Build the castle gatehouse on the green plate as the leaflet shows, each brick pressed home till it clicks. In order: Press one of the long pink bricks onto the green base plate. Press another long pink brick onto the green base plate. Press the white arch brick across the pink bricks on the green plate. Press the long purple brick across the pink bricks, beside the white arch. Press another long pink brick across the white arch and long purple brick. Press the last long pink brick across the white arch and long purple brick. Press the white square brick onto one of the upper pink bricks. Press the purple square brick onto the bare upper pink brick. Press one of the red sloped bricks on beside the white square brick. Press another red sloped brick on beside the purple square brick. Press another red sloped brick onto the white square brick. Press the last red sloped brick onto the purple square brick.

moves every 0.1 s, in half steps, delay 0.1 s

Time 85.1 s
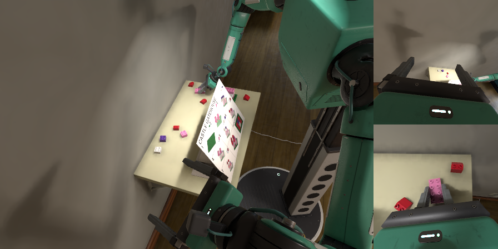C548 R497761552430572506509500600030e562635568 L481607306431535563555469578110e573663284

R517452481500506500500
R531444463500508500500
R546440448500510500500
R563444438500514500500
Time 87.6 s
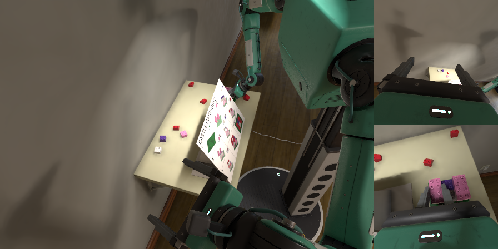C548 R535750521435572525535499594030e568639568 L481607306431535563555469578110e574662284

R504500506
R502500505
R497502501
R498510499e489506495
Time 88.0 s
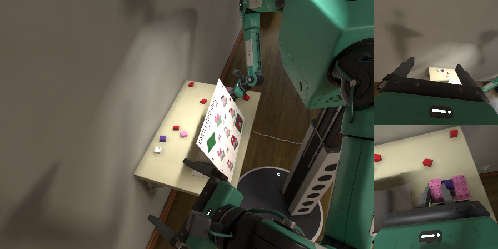C548 R535750522435572525535500594030e568639568 L481607306431535563555469578110e574662284

R501520498498500499500
R503524499
R502524501498500495500
hold
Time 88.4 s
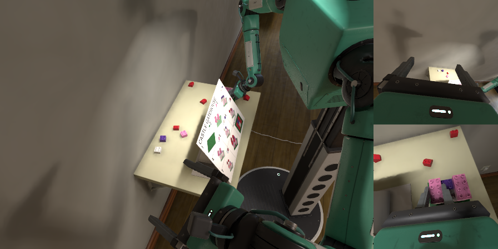C548 R535751522434571525535499594031e567640567 L481607306431535563555469577110e573662284

hold
R503510499497500497500
R504498500498500499500
R504496500
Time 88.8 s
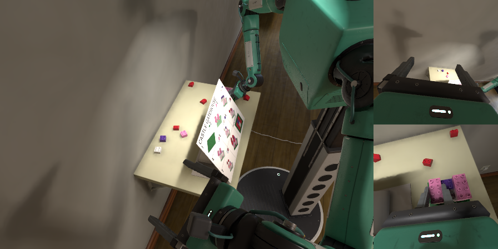C548 R535751522434571525535499594030e567640567 L481608306431535563555469577110e573663284

hold
hold
hold
hold
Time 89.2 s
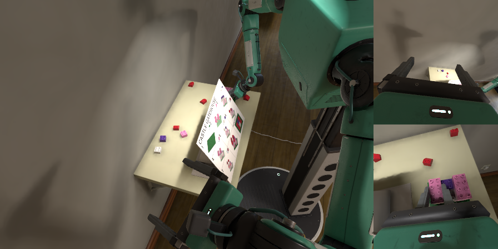C548 R535751522435572525535500594030e567640567 L481607306431535563555469578110e573663284

hold
hold
hold
hold
R502500501500500500516
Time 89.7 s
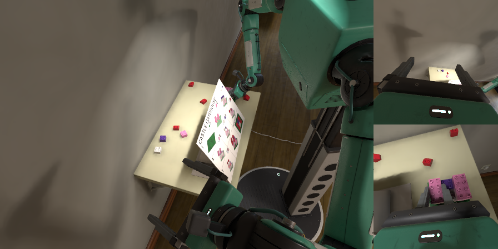C548 R535751522435572525535500594030e567640567 L481607306431535563555469578110e573663284

hold
R502498501
hold
R502492501
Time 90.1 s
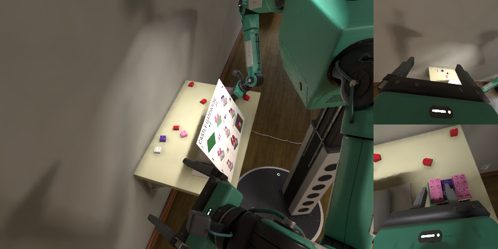C548 R535751522435572525535500594046e567639567 L481607306431535563555469578110e573663284

R502478501
R496468509
R484464523500498500500
R463468545
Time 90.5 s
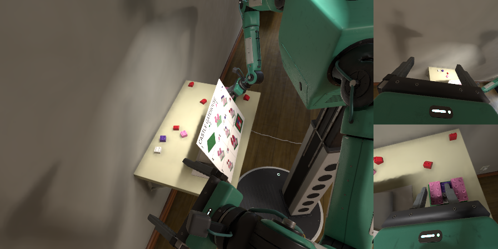C548 R534746523435572525535500594046e568637569 L481607306431535563555469578110e573663284

R441476566499498497500
R424486577499496497500
R416492575499496497500
R409494561499496497500
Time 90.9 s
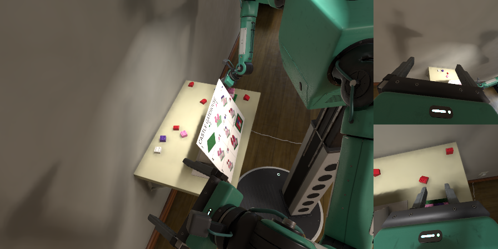C548 R521742537435573523533500594046e569625574 L481607306431535563555469578110e573663284

R400496547500496496500
R394498525500496496500
R392500500497496497500e458512487
R394500473497494497500
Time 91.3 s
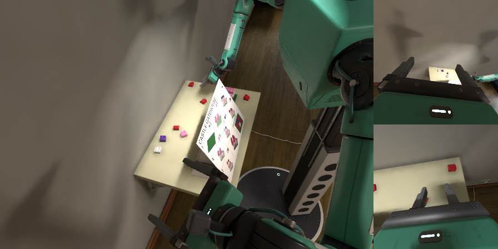C548 R499742545437575521531499595046e566622574 L481607306431535563555469578110e573663284

R400502453500494496500
R413504435500496496500
R421504421499496497500
R429504411499496497500
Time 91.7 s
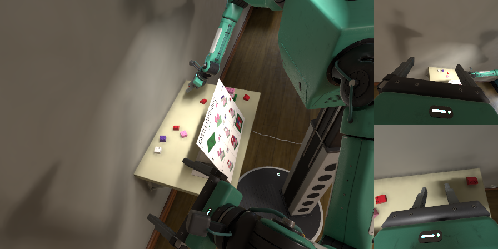C548 R479743534438577518527500596046e555627569 L481607306431535563555469578110e574663284

R436506406500496496500
R442506402500494496500
R447504399e434532446
R452504397499496497500
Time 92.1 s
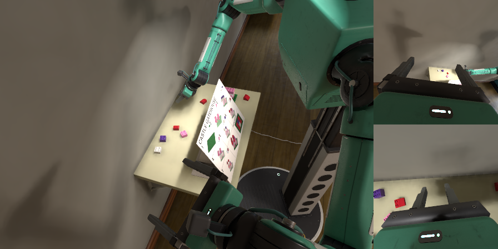C548 R465745514440579515523499597046e542635560 L481607306431535563555469578110e574663284

R455504396499496497500
R460506394499496497500
R463506393499496497500
R463506393499496497500
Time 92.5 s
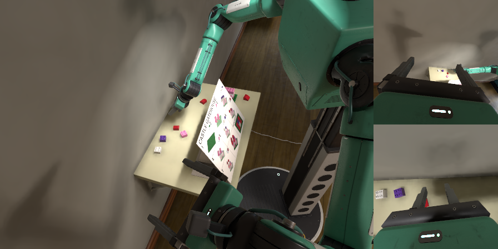C548 R455746492441580513521499598046e530642547 L481607306431535563555469578110e574663284

R463506391
R468508391500496500500
R470508392e455524411
R472508392498498499500
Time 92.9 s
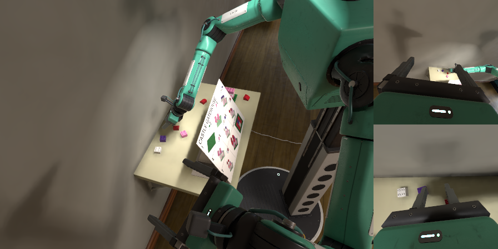C548 R448748469442580511518499598046e520649531 L481607306431535563555469578110e574663284

R473508393499498497500
R477510406
R480510420
R487510443
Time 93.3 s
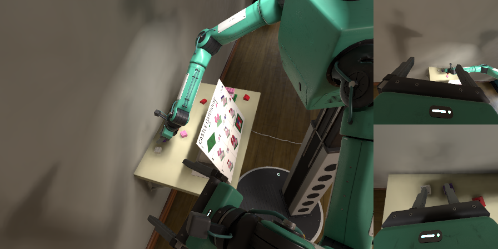C548 R442750448443581511517499598046e512653512 L481608306431535563555469578110e574663284

R492510462
R497506481
R500502494
hold
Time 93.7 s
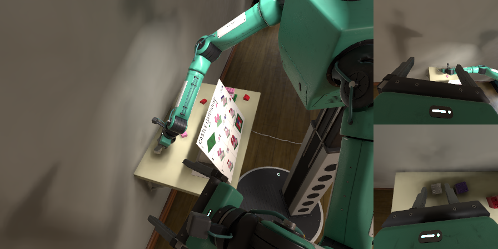C548 R440752440443581511517499598046e511656502 L481607306431535563555469578110e574663284

hold
R501498503
hold
R501500503
R497512503
R492524503
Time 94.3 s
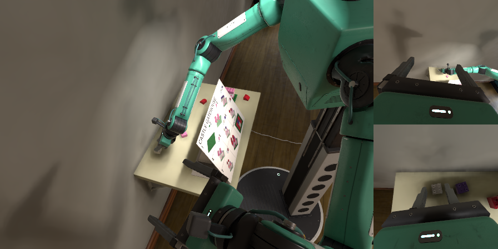C548 R439753440443581510517499599046e511657501 L481607306431535563555469577110e574663284

R493534506
R497536503
R501532503
R501520503
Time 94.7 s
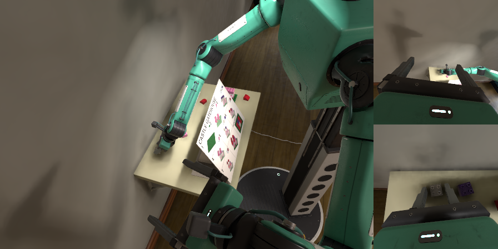C548 R438760441443581511517499598046e512659498 L481607306431535563555469578110e574663284

R501510503
hold
hold
hold
R502498501500500500473
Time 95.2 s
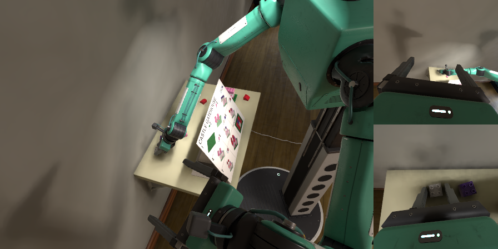C548 R438762441443581511517499599046e513661495 L481607306431535563555469578110e574663284

hold
hold
hold
R503490503
R503480503
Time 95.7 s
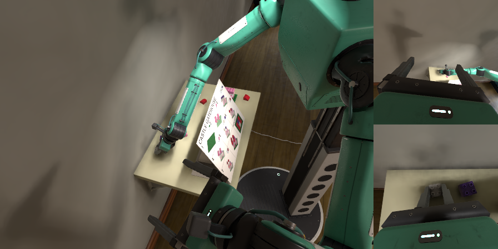C548 R438762440443581511517499599030e513661495 L481607306431535563555469577110e574663284

R508468512499502497500
R517460527498502495500
R527456550495500491500
R540460575494500489500
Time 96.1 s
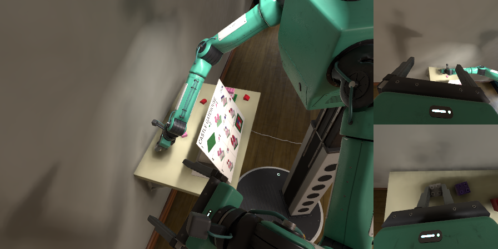C548 R439757443444582511518499598030e512658502 L481608306431535563555469577110e574663284

R548466592494500489500e515458604
R552472598494500489500
R554476599493500486500
R556480600495502487500
